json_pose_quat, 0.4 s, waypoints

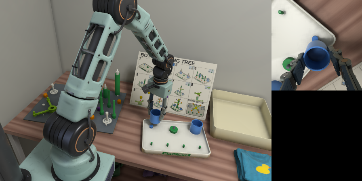R 446 -185 92, -1 -1 -100, 40 91 -1, 52. Base. Camera -325 -262 747, 80 19 -57, 27 -96 5
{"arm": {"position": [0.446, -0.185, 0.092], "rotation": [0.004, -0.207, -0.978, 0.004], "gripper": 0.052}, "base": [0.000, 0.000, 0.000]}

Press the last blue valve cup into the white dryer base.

{"arm": {"position": [0.425, -0.173, 0.072], "gripper": 0.043}}
